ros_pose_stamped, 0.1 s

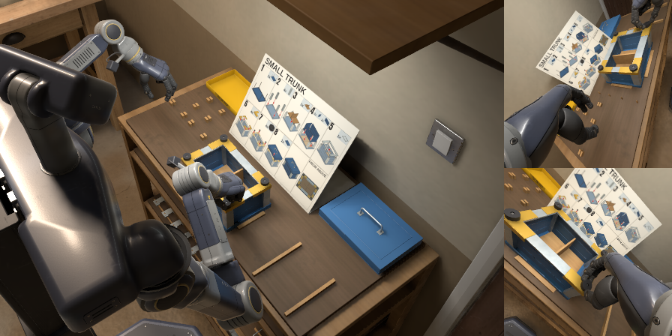R 385 52 138, 0 0 -100, 98 19 0, 13, tips 5 34 122, 24 59 124, 7 64 126, -10 41 58, -21 40 52. L 417 453 220, -1 0 -100, -76 65 0, 34, tips 15 -22 124, 24 -72 126, 6 -71 125, -10 -40 66, -22 -39 60. Base. Camera -32 -646 1222, 38 53 -76, 81 -59 0
right_pose: {position: {x: 0.3851, y: 0.0523, z: 0.1378}, orientation: {x: -0.635, y: -0.772, z: 0.001, w: 0.001}}
right_gripper: {position: 0.0129}
right_thumb: {thumb_x: 0.0050, thumb_y: 0.0336, thumb_z: 0.1223}
right_index: {index_x: 0.0242, index_y: 0.0590, index_z: 0.1242}
right_middle: {middle_x: 0.0070, middle_y: 0.0640, middle_z: 0.1258}
right_ring: {ring_x: -0.0100, ring_y: 0.0405, ring_z: 0.0576}
right_little: {little_x: -0.0212, little_y: 0.0403, little_z: 0.0519}
left_pose: {position: {x: 0.4166, y: 0.4527, z: 0.2198}, orientation: {x: 0.418, y: -0.909, z: 0.001, w: 0.004}}
left_gripper: {position: 0.0344}
left_thumb: {thumb_x: 0.0152, thumb_y: -0.0220, thumb_z: 0.1242}
left_index: {index_x: 0.0238, index_y: -0.0717, index_z: 0.1255}
left_middle: {middle_x: 0.0058, middle_y: -0.0711, middle_z: 0.1251}
left_ring: {ring_x: -0.0101, ring_y: -0.0399, ring_z: 0.0659}
left_little: {little_x: -0.0216, little_y: -0.0389, little_z: 0.0596}
base: {forward: 0.0000, left: 0.0000, turn_left: 0.000}

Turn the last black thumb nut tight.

right_pose: {position: {x: 0.3836, y: 0.0537, z: 0.1382}, orientation: {x: -0.641, y: -0.767, z: 0.002, w: 0.002}}
right_gripper: {position: 0.0000}
right_thumb: {thumb_x: 0.0252, thumb_y: 0.0645, thumb_z: 0.1084}
right_index: {index_x: 0.0216, index_y: 0.0479, index_z: 0.1199}
right_middle: {middle_x: 0.0048, middle_y: 0.0436, middle_z: 0.1164}
right_ring: {ring_x: -0.0101, ring_y: 0.0417, ring_z: 0.0565}
right_little: {little_x: -0.0209, little_y: 0.0407, little_z: 0.0511}
left_pose: {position: {x: 0.4164, y: 0.4530, z: 0.2196}, orientation: {x: 0.418, y: -0.909, z: 0.002, w: 0.003}}
left_gripper: {position: 0.0346}
left_thumb: {thumb_x: 0.0157, thumb_y: -0.0221, thumb_z: 0.1241}
left_index: {index_x: 0.0238, index_y: -0.0716, index_z: 0.1255}
left_middle: {middle_x: 0.0059, middle_y: -0.0707, middle_z: 0.1252}
left_ring: {ring_x: -0.0101, ring_y: -0.0400, ring_z: 0.0660}
left_little: {little_x: -0.0214, little_y: -0.0388, little_z: 0.0596}
